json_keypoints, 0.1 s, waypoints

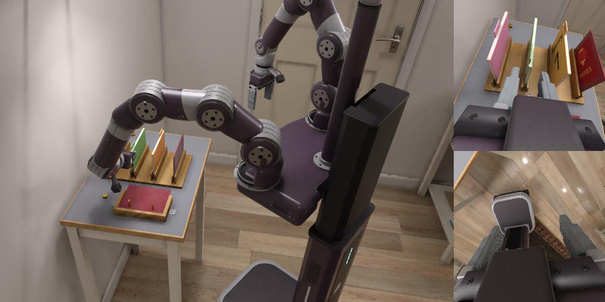R 350 -220 217, 0 0 -100, 0 -100 0, 94. L 526 283 142, 47 -73 -50, -84 -54 -1, 33. Base. Camera -404 932 1018, 49 -63 -61, -76 -65 5
{"right": {"points": [349.9, -219.8, 337.4, 349.7, -162.8, 217.5, 349.8, -276.8, 217.4]}, "left": {"points": [469.6, 370.5, 201.2, 503.9, 268.8, 141.4, 548.5, 297.4, 141.8]}, "base": [0.0, 0.0, 0.000]}

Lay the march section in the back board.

{"right": {"points": [349.6, -220.6, 337.3, 349.5, -163.4, 217.4, 349.6, -277.4, 217.3]}, "left": {"points": [468.0, 369.3, 196.2, 503.7, 268.7, 135.4, 547.9, 297.8, 136.3]}, "base": [0.0, -0.1, 0.000]}
